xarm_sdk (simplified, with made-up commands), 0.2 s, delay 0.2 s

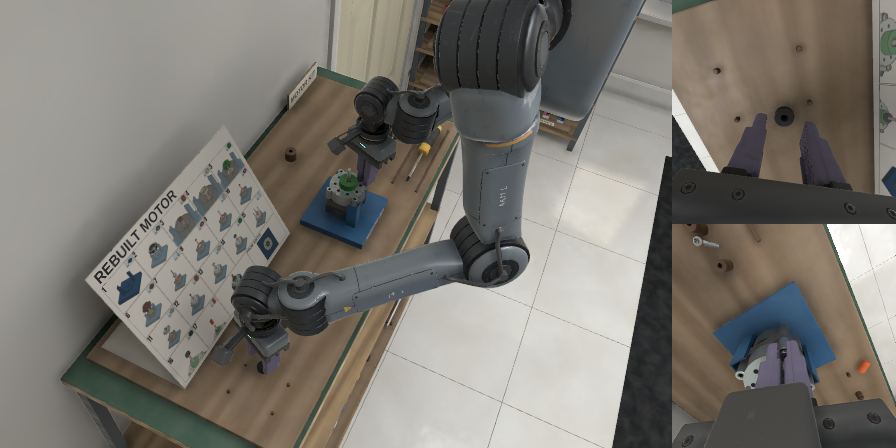R 250 -30 124, 0 0 -100, -94 34 0, 8. L 252 408 58, 0 0 -100, 91 -41 0, 37. Base. Camera -37 849 1087, 23 -59 -78, -90 -44 6
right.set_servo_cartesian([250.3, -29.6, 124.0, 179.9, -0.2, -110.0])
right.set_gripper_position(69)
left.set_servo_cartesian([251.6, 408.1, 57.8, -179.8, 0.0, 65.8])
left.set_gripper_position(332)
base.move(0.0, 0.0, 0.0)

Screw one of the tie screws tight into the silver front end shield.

right.set_servo_cartesian([250.3, -29.6, 125.0, 179.9, -0.2, -153.9])
right.set_gripper_position(205)
left.set_servo_cartesian([251.6, 408.0, 58.0, -179.8, 0.0, 65.8])
base.move(0.0, 0.1, 0.0)
